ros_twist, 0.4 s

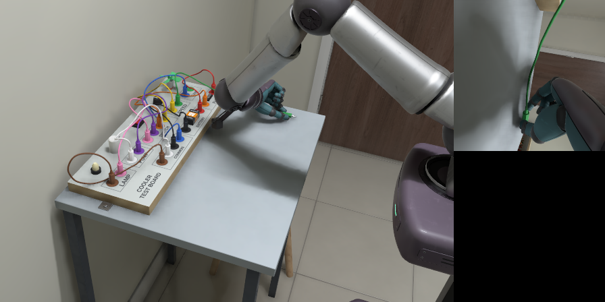R 450 -312 830, -76 -33 -56, 39 -92 2, 8, tips 14 30 124, 15 64 125, 6 43 74, -10 40 66, -21 39 60. Base. Camera 288 787 1534, 22 -76 -61, -94 -32 7

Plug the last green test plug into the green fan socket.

twist: {linear: {x: 0.002, y: 0.000, z: 0.005}, angular: {x: 0.00, y: 0.00, z: 0.00}}
gripper: {position: 0.001}
thumb: {thumb_x: 0.003, thumb_y: 0.030, thumb_z: -0.008}
index: {index_x: 0.005, index_y: -0.031, index_z: -0.008}
middle: {middle_x: 0.000, middle_y: 0.000, middle_z: -0.006}
ring: {ring_x: 0.000, ring_y: 0.000, ring_z: -0.007}
little: {little_x: 0.001, little_y: 0.003, little_z: -0.007}
cmd_vel: {linear: {x: 0.000, y: 0.000}, angular: {z: 0.000}}
